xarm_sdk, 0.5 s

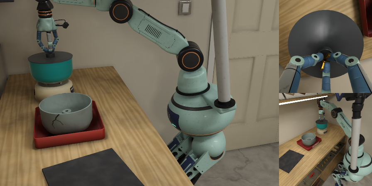R 588 -185 234, 0 -1 -100, 79 62 -1, 10, tips 0 -14 145, 10 6 145, -11 9 145. Base. Camera 568 1246 585, -26 -89 -38, -96 28 0
arm.set_servo_cartesian([588.1, -185.5, 234.1, -179.4, 0.4, 128.0])
arm.set_gripper_position(62)
arm.move_thumb(0.0, -13.7, 145.3)
arm.move_index(10.3, 6.2, 144.7)
arm.move_middle(-10.9, 8.5, 144.9)
base.move(0.0, 0.0, 0.0)

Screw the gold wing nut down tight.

arm.set_servo_cartesian([587.1, -186.1, 234.7, -180.2, 0.8, 63.2])
arm.set_gripper_position(0)
arm.move_thumb(0.0, -4.2, 140.5)
arm.move_index(0.6, -0.2, 138.8)
arm.move_middle(-3.7, -3.8, 138.8)
base.move(-0.2, 0.0, 0.0)
